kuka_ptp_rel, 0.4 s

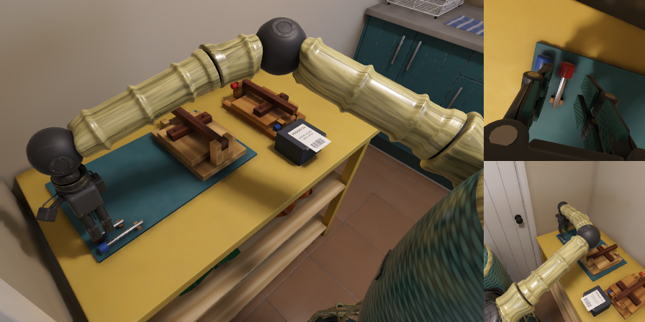R joints 104 0 72 76 109 77 -11, 757 253 65, 0 0 -100, 99 -13 0, 40. Torso joints 531. Base. Camera 278 367 670, 40 -58 -71, -80 -60 4

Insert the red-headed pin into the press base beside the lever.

PTP_REL {A1 -0.39, A2 -0.23, A3 -0.18, A4 -0.42, A5 -0.18, A6 -0.17, A7 -0.21}
GRIP(26.8)
